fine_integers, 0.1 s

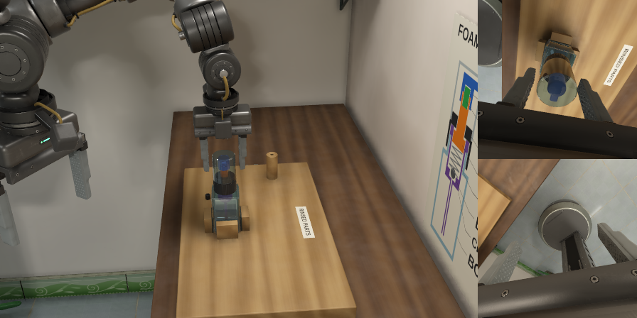R 360 -180 344, 0 0 -100, -42 -91 0, 110. L 522 247 184, 0 0 -100, 98 19 0, 62. Base. Camera 682 -754 738, -11 87 -47, 99 11 -3
35985,-17996,34362,30656,-6799,30,11000,52196,24738,18397,20046,24186,61,6167,0,0,0

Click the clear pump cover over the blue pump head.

35994,-17998,34329,30653,-6799,25,11000,52204,24744,18981,20040,24184,58,6167,-19,0,5
